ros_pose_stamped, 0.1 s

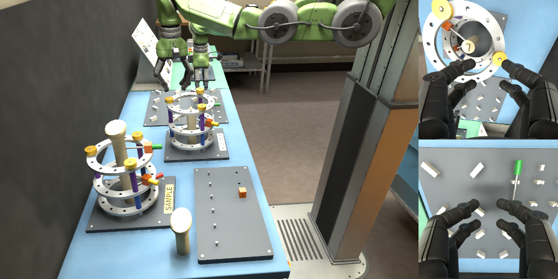R 469 -333 75, 0 0 -100, -3 100 0, 24, tips 18 -20 147, 18 20 146, -18 21 146, -18 -20 146. L 569 -20 209, 0 0 -100, 99 16 0, 38, tips 18 27 147, 18 -27 147, -18 -27 146, -18 27 146. Base. Camera 524 857 564, -6 -84 -54, -100 8 0
right_pose: {position: {x: 0.4691, y: -0.3327, z: 0.0747}, orientation: {x: -0.017, y: 1.000, z: -0.002, w: 0.001}}
right_gripper: {position: 0.0243}
right_thumb: {thumb_x: 0.0183, thumb_y: -0.0204, thumb_z: 0.1467}
right_index: {index_x: 0.0184, index_y: 0.0199, index_z: 0.1463}
right_middle: {middle_x: -0.0184, middle_y: 0.0206, middle_z: 0.1463}
right_ring: {ring_x: -0.0184, ring_y: -0.0202, ring_z: 0.1463}
left_pose: {position: {x: 0.5692, y: -0.0201, z: 0.2085}, orientation: {x: 0.648, y: 0.762, z: 0.002, w: 0.001}}
left_gripper: {position: 0.0377}
left_thumb: {thumb_x: 0.0185, thumb_y: 0.0270, thumb_z: 0.1465}
left_index: {index_x: 0.0184, index_y: -0.0268, index_z: 0.1467}
left_middle: {middle_x: -0.0184, middle_y: -0.0267, middle_z: 0.1462}
left_ring: {ring_x: -0.0184, ring_y: 0.0267, ring_z: 0.1462}
base: {forward: 0.0000, left: 0.0000, turn_left: 0.000}

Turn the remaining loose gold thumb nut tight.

right_pose: {position: {x: 0.4691, y: -0.3329, z: 0.0747}, orientation: {x: -0.017, y: 1.000, z: -0.002, w: 0.001}}
right_gripper: {position: 0.0248}
right_thumb: {thumb_x: 0.0183, thumb_y: -0.0207, thumb_z: 0.1468}
right_index: {index_x: 0.0184, index_y: 0.0202, index_z: 0.1464}
right_middle: {middle_x: -0.0184, middle_y: 0.0209, middle_z: 0.1464}
right_ring: {ring_x: -0.0184, ring_y: -0.0205, ring_z: 0.1464}
left_pose: {position: {x: 0.5606, y: -0.0232, z: 0.2137}, orientation: {x: 0.491, y: 0.871, z: 0.002, w: 0.000}}
left_gripper: {position: 0.0379}
left_thumb: {thumb_x: 0.0184, thumb_y: 0.0270, thumb_z: 0.1465}
left_index: {index_x: 0.0184, index_y: -0.0269, index_z: 0.1467}
left_middle: {middle_x: -0.0184, middle_y: -0.0267, middle_z: 0.1459}
left_ring: {ring_x: -0.0184, ring_y: 0.0267, ring_z: 0.1459}
base: {forward: 0.0000, left: 0.0001, turn_left: 0.000}
